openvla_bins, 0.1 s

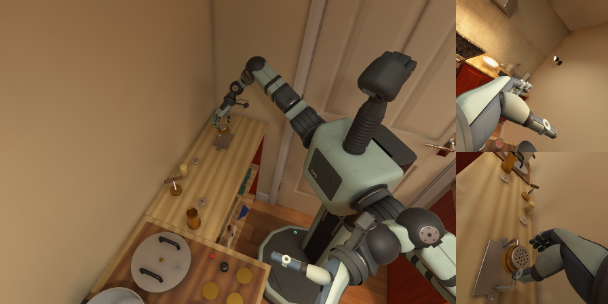R -27 -148 1405, 0 67 74, -81 43 -39, 60, tips 13 3 105, 17 76 106, 3 76 105, -11 76 102. L 76 211 409, -99 -9 6, 11 -77 62, 81, tips 13 10 103, 18 -89 104, 3 -89 105, -11 -90 102. Base. Camera 1078, 0 -66 -75

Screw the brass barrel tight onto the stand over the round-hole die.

124 135 114 135 118 131 245 128 126 128 128 130 128 128 129 128 128 129 128 128 128 128 128 128 128 255 128 128 128 128 128 128 128 128 128 128 128 128 128 128 128
